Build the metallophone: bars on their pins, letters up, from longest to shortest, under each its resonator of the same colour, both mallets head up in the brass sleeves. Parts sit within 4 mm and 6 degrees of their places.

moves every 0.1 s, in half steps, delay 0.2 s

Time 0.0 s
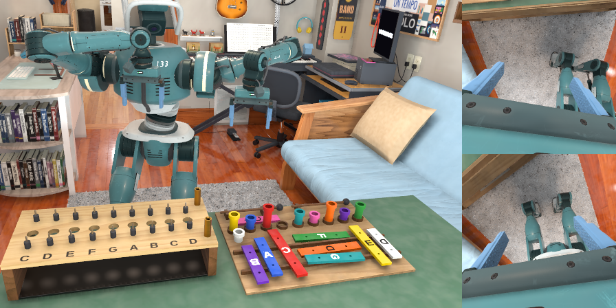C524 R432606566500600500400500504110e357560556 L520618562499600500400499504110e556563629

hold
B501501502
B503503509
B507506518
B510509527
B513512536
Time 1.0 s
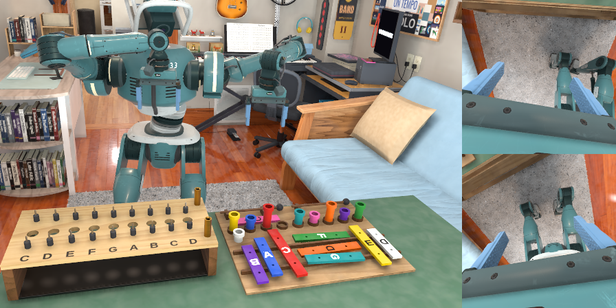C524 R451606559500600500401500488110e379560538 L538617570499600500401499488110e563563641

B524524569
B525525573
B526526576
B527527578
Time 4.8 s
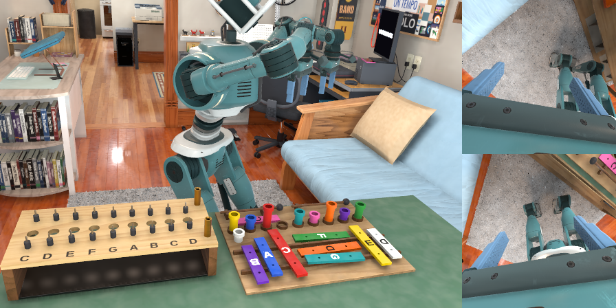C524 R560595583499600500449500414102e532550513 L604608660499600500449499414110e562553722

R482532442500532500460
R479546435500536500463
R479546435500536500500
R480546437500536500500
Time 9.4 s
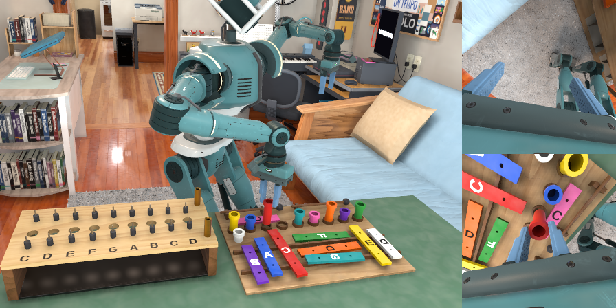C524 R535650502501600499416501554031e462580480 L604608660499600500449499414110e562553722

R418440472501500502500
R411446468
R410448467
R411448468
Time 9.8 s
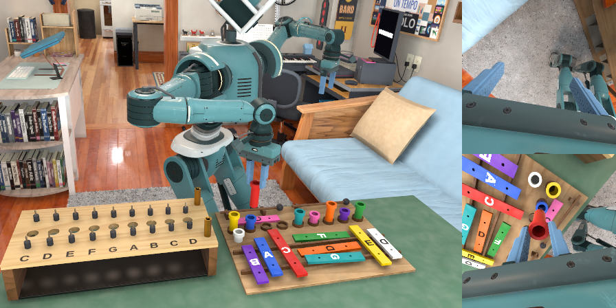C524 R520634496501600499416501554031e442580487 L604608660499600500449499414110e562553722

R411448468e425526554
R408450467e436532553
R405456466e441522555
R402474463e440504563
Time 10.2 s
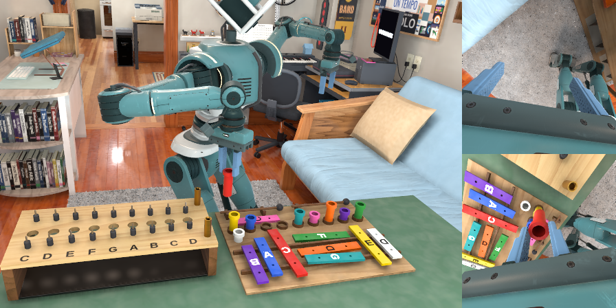C524 R500622489501600499416501554031e424586499 L604608660499600500449499414110e562553722

R397490461501502502500e434484576
R397500461e441470577
R397504461e449456578 Le501504502
R397506463e459448576
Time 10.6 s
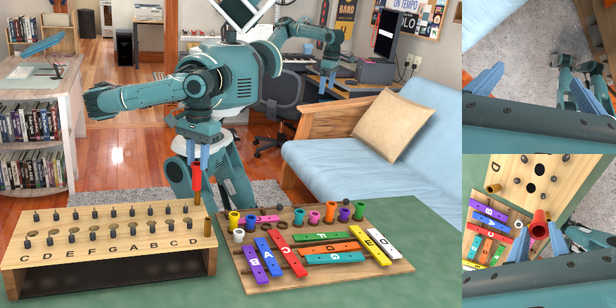C524 R478617481501600500416501555031e411583515 L604607660499600500449499414110e562553722

R397504463e471456565
R397504461498500501500
R397506461
R397508463
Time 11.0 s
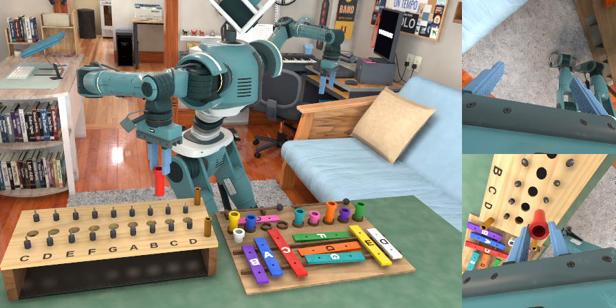C524 R455619473500600500416500555031e404575529 L604608660499600500449499414110e563553722

R397506463
R397506463e497506508
R399508462
R399510462
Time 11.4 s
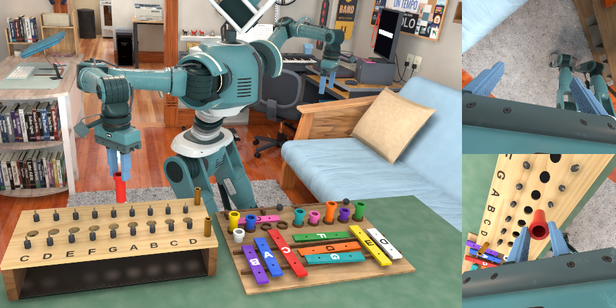C524 R432620464501600499416501555031e402575534 L604608660499600499449499414110e563553722

R399512462
R400516464
R404522463e512508471
R412528466e514516461
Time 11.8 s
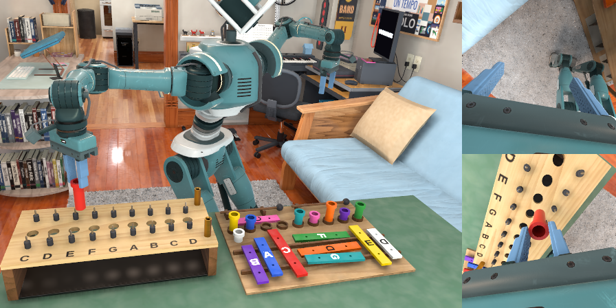C524 R409622456501600500416501555031e403575530 L604608660499600499449499414110e563553722

R424530469
R448532479
R473532488
R491520493
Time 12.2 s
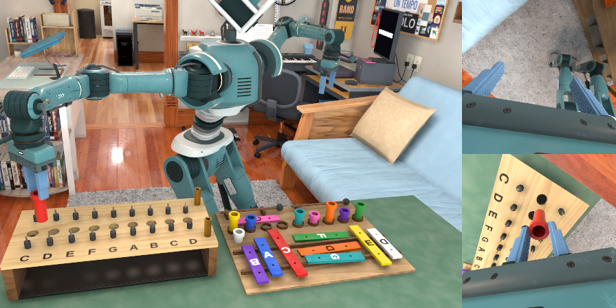C524 R390628449501600500417501555031e406578522 L604608660499600500449499414110e563553722

hold
hold
R502500499
hold
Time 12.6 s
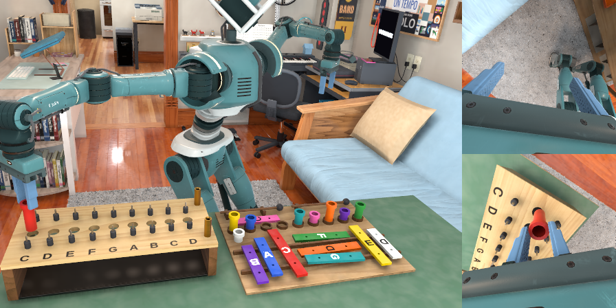C524 R388632448500600499416500555031e407579521 L604608660499600500449499414110e563553722

R502506495499500498500
R503510492497500499500
R502510495
R500510500
R501512502
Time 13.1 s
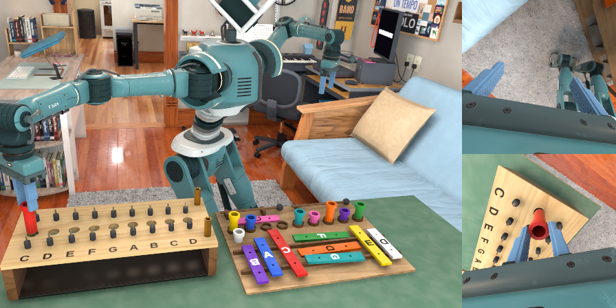C524 R388633447500600498416501555031e407580521 L604608660499600500449499414110e563553722

R500514500
R500524500
R500536500
R502550499
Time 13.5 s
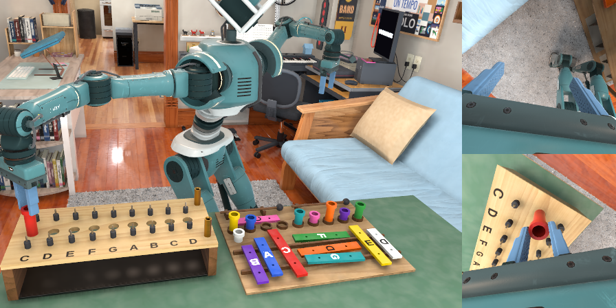C524 R388636447500600498416501555031e407581521 L604608660499600500449499414110e563553722

R502556499
R500548500
R500534500
R500518500
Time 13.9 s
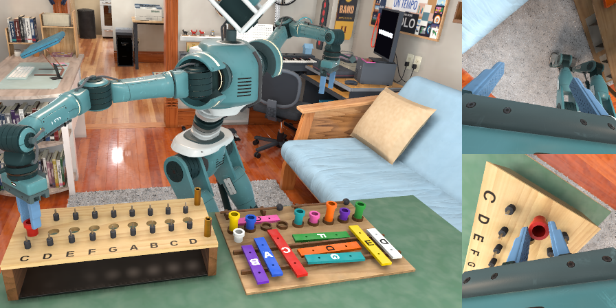C524 R388647447500600498416501555031e408585520 L604608660499600500449499414110e563553722

hold
hold
R500500500500500500510
R500500500500500500508
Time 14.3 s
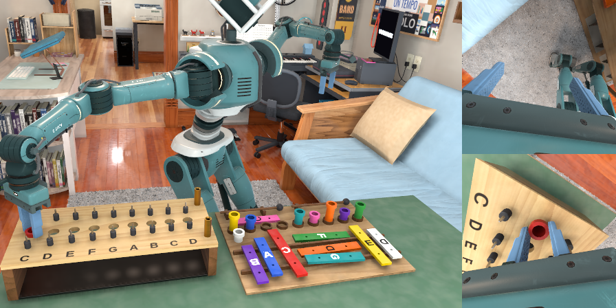C524 R388651447500600498416501555031e408586520 L604608660499600500449499414110e563553722

hold
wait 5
R498500501
hold
hold
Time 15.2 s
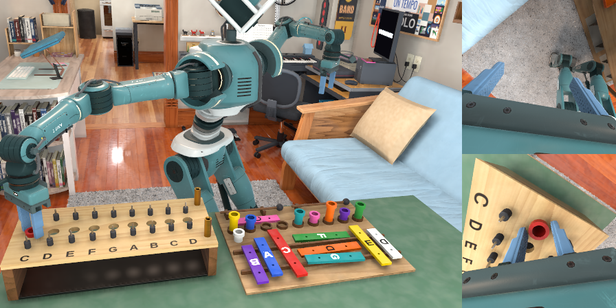C524 R388651447500600498416501555039e408586520 L604608660499600500449499414110e563553722

hold
R504474500e497494508
R515448505e491486515
R544442516
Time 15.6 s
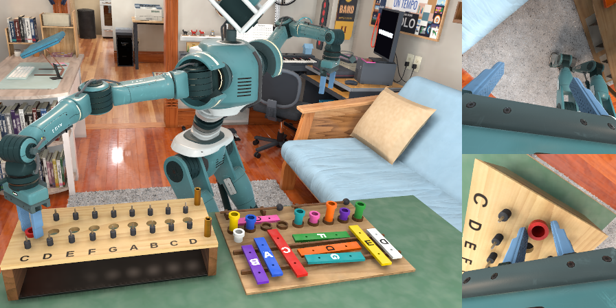C524 R388648447500600498416501555039e407586521 L604608659499600500449499414110e563553722

R574452525500500500504
R589468532
R597482533
R599490534e492500523
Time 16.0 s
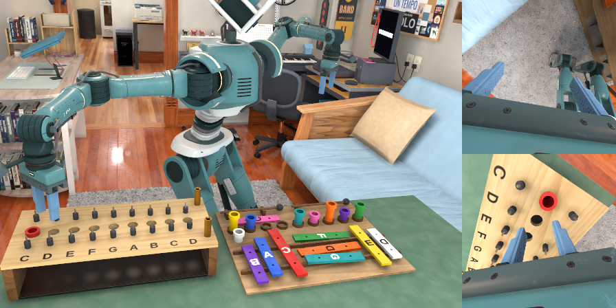C524 R402638452500600498416501555043e404581529 L604608660499600500449499414110e563553722

R601494533e495502513
R601496533e497500508
R599496534e500502500
R599496534e503502492
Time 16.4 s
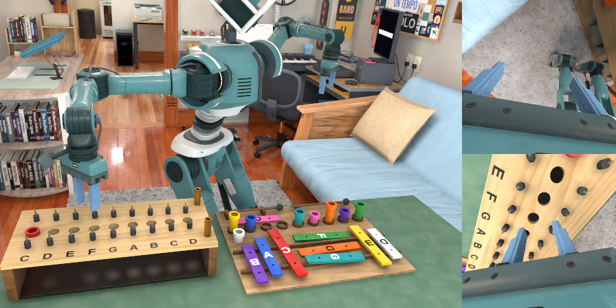C524 R424636459500600497416501555043e402580533 L604608660499600500449499414110e563553722

R601496533e505500485
R601496533e508500477
R599496534502500499500e511500469
R599496534e516500461
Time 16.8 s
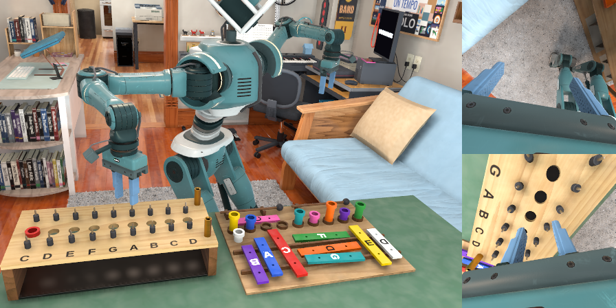C524 R446635467500600498416501555043e403580530 L604608660499600500449499414110e563553722

R598496532e520500455
R598496532e526500448
R598496532e531502439
R599496534
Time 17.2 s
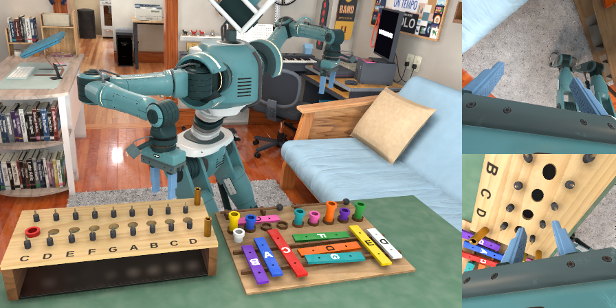C524 R468634475500600498417501555043e407580520 L604608660499600500449499414110e563553722

R599498534
R599502534502500499500
R598504532
R597508533
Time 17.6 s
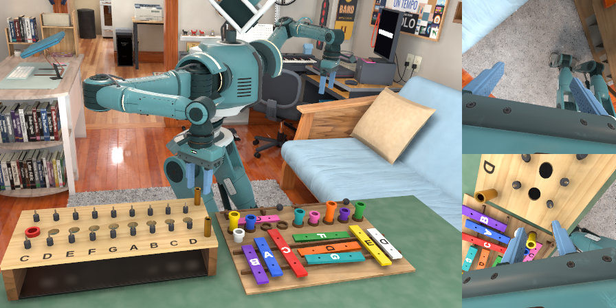C524 R491634482500600499416501555043e418580505 L604608660499600500449499414110e563553722

R597512533
R597514533
R598516532
R598518530
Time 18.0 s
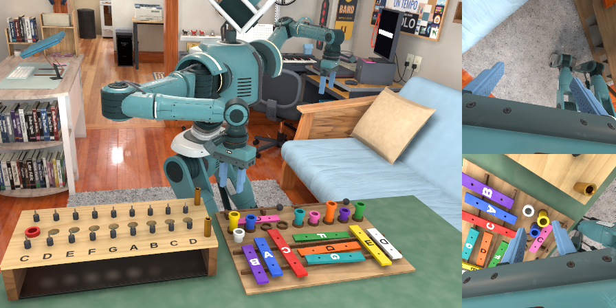C524 R512637490500600499416500555043e437580490 L604608660499600500449499414110e563553722

R597518533
R597516533e606502468
R597516533
R596516531
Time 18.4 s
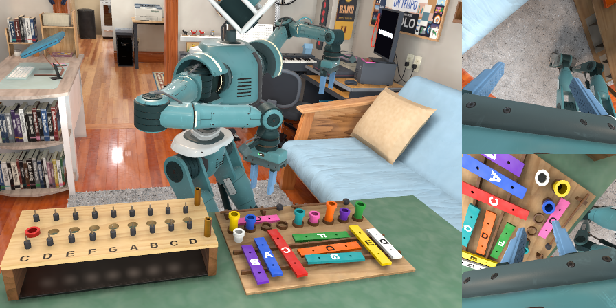C524 R534641498500600499417500555043e461582481 L604608660499600500449499414110e563553722

R597518533
R598516532
R598516532
R597516533
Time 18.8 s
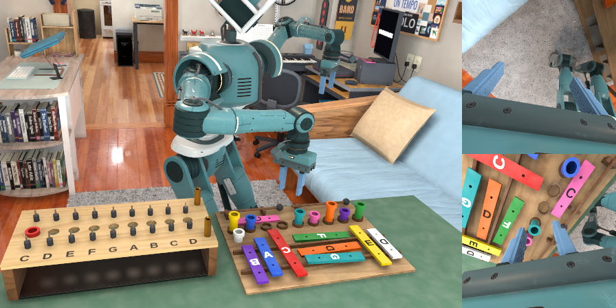C524 R556645505500600499417500555043e485584480 L604608660499600500449499414110e563553722

R596516531
R589516530
R578516525
R557518517
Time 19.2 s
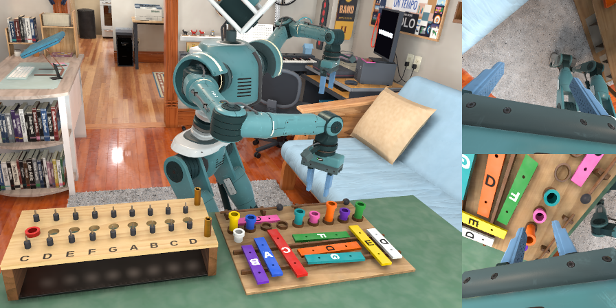C524 R577648512500600499417500555043e507587486 L604608660499600500449499414110e563553722

R535518511
R517512504
hold
hold
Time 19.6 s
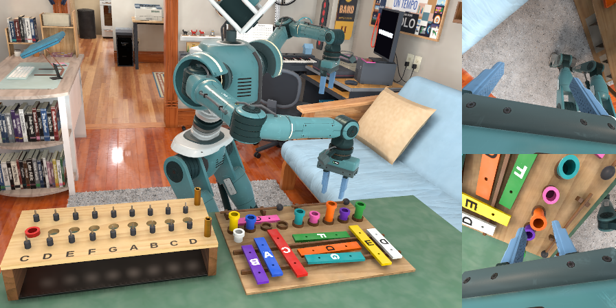C524 R586652515500600499417500555043e515589490 L604608660499600500449499414110e563553722

hold
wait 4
R500512500503500501500
R501524502
R502532504
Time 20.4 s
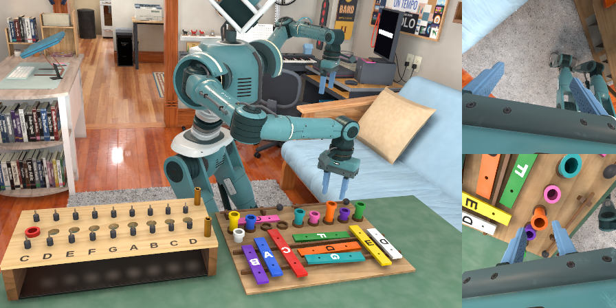C524 R586652515500600499416501555043e515589490 L604608660499600500449499414110e563553722

R503534501
R500530500
R500522500
R500512500
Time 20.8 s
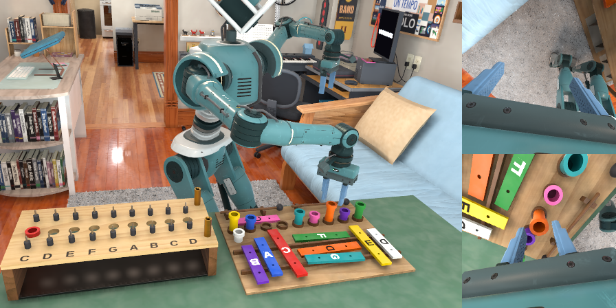C524 R586659516500600500417500555043e516593491 L604608660499600500449499414110e563553722

hold
hold
R500500500500500500481
hold
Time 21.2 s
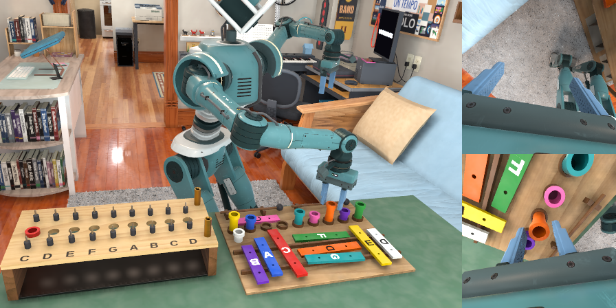C524 R586661516500600500416500555043e516593491 L604608660499600500449499414110e563553722

hold
hold
hold
hold
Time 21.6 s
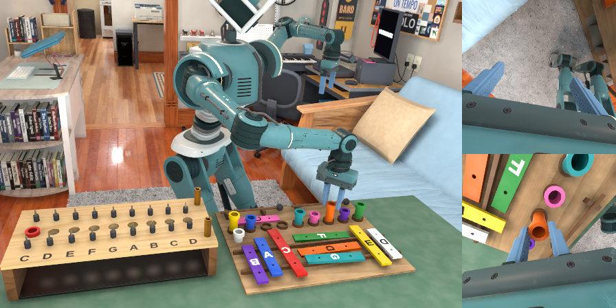C524 R586661516500600500416500555031e516593491 L604608660499600500449499414110e563553722

R500470500500500500504e500476496
R495442498e492468491
R470430491e469464478
R442434481e443470468
R418446472e419478463
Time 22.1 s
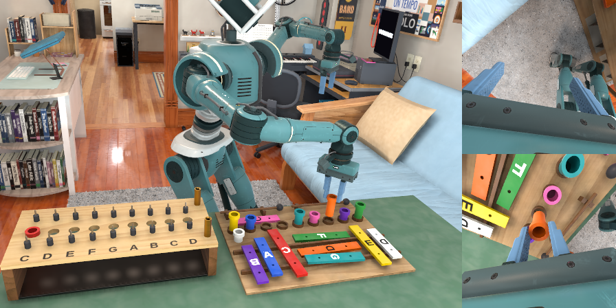C524 R583651515500600500416500555031e513587488 L604608660499600500449499414110e563553722

R405460466e409478465
R401470466
R399470467
R400468464
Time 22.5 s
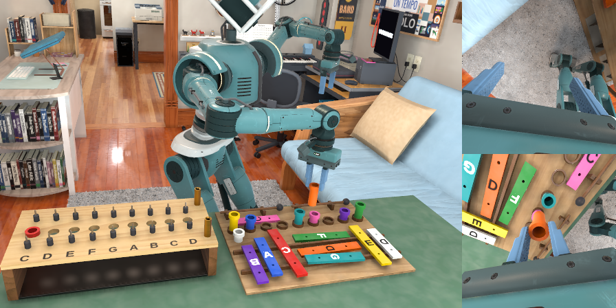C524 R564641508500600500416500555031e493583481 L604608660499600500449499414110e563554722

R398472465
R399472467
R399472467
R400472464
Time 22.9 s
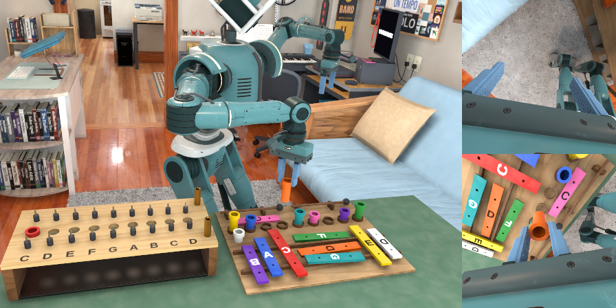C524 R541634500500600500416500555031e468581479 L604608660499600500449499414110e563554722

R400472464
R399472467
R398472465
R400472464
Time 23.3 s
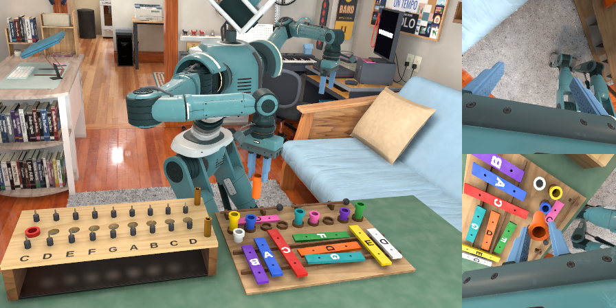C524 R519628492500600500416500555031e444580486 L604608660499600500449499414110e563554722

R400470464
R401472466e424510563
R401476466e433516563
R398484465e437506566
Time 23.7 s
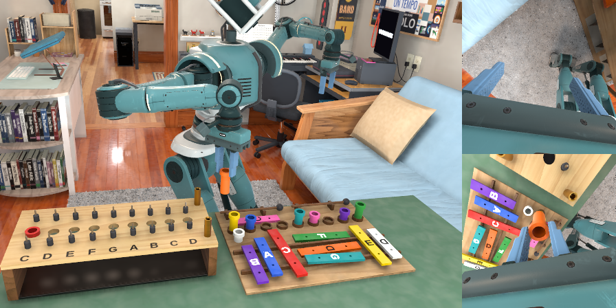C524 R497622484500600500416500555031e424581499 L604608660499600499449499414110e563554722

R397494463e439482571 Le498498501
R397500463e446476573
R398502465e460478565
R396504464e466476562
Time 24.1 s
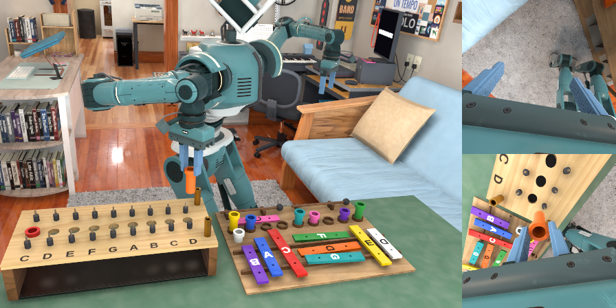C524 R474620476500600500416500555031e411579515 L604608660499600499449499414110e562553722

R397504463e473476555
R397506463e481488543
R397506463e484504535
R396506466
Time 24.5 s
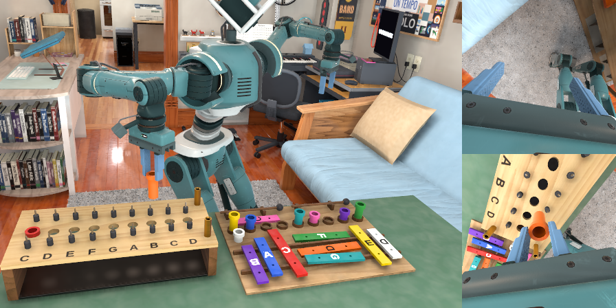C524 R451621468500600500416500555031e405575527 L604608660499600500449499414110e562553722

R396506466
R398506465
R397506463e500506500
R397510463
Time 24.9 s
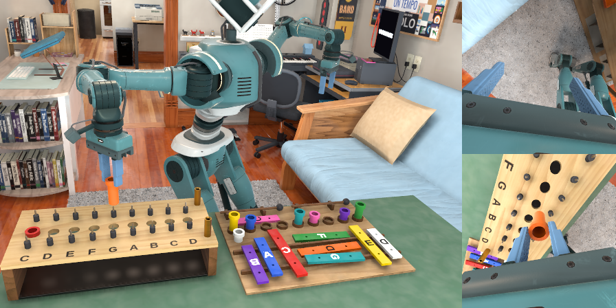C524 R428622460500600500416500555031e403575531 L604608660499600500449499414110e563553722

R402518463
R412528468
R427536472
R453540481
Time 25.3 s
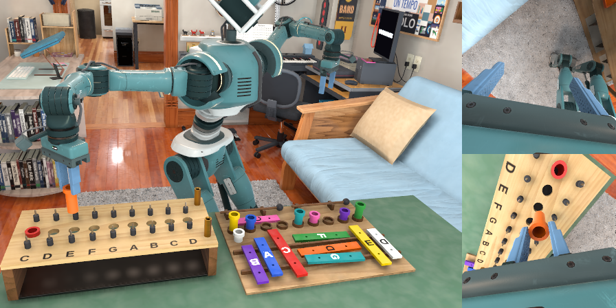C524 R406626452500600501417500555031e404576528 L604608660499600499449499414110e562553722

R476538489
R493522494
R501506497
hold
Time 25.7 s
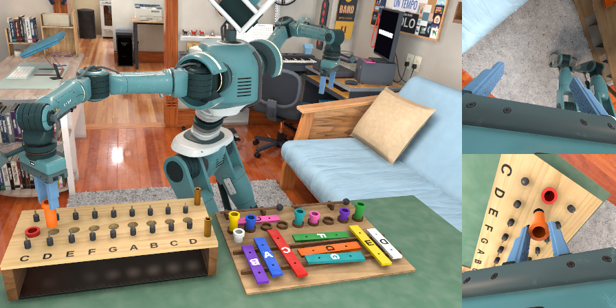C524 R399633450500600500416500555031e405578525 L604608660499600500449499414110e562553722

hold
hold
hold
R503500501
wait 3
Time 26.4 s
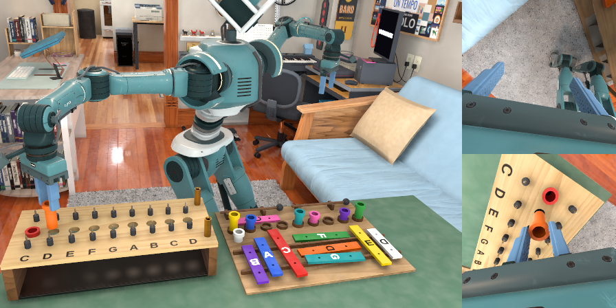C524 R399633450499600500416499555031e405578525 L604608660499600500449499414110e563553722

R499510503498500501500
R499518503
R500516500e499512503
R500512500e498512501
R500512500
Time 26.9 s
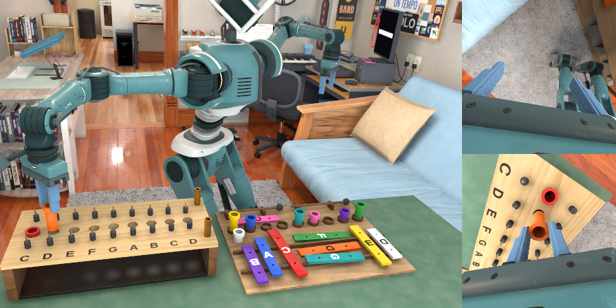C524 R399635450499600499416500555031e405580526 L604608660499600500449499414110e562553722

R500514500
R500522500
R500530500
R500540500
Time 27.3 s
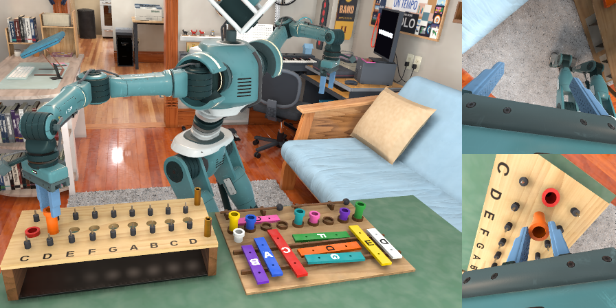C524 R399639450499600499416500555031e405581526 L604608660499600500449499414110e562553722

R500548500
R500542500
R502530499
R500514500
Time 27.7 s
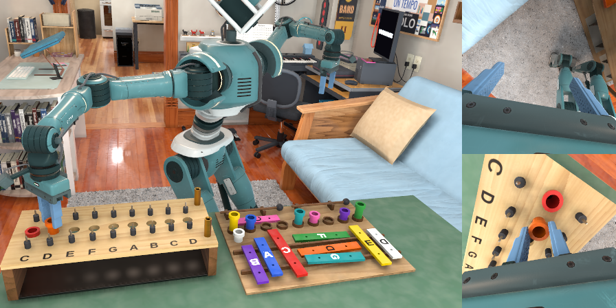C524 R399648450499600499417500555031e405584525 L604608660499600500449499414110e562553722

hold
hold
hold
hold
hold
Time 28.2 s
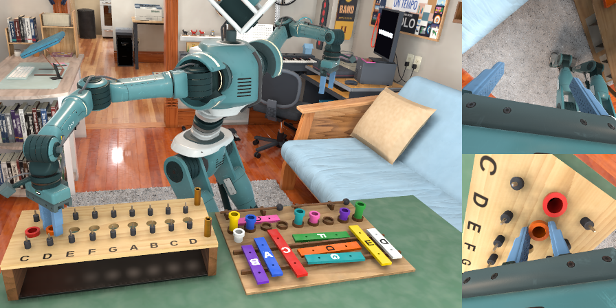C524 R399651450499600499416500555031e405585525 L604608660499600500449499414110e562553722

hold
hold
R500500500500498500510
R500500500500498500508
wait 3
